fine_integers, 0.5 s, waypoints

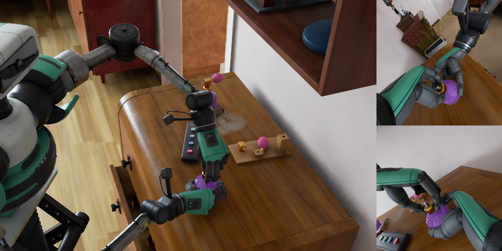R 510 200 42, 2 92 -39, 100 -1 2, 65, tips 15 5 124, 23 84 125, 7 86 125, -10 43 56, -22 42 51. L 511 205 76, 1 1 -100, -55 84 0, 17, tips 14 -28 124, 25 -63 126, 6 -59 125, -10 -42 57, -22 -42 51. Base. Camera 649 -733 1020, -16 76 -63, 98 21 0
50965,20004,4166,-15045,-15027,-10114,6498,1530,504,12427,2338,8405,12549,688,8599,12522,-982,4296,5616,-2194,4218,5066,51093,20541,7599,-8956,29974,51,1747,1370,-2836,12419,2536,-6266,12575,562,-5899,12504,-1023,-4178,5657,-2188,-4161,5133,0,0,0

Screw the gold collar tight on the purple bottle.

51206,19833,4098,-15044,-15029,-10112,5004,1743,4099,11918,2260,6922,12456,663,7219,12308,-998,4276,5610,-2161,4220,5055,51050,20553,7597,7500,30451,32,218,1877,-5736,11320,2037,-4269,11775,540,-4528,11843,-1015,-4267,5568,-2127,-4084,5147,8,-9,-1
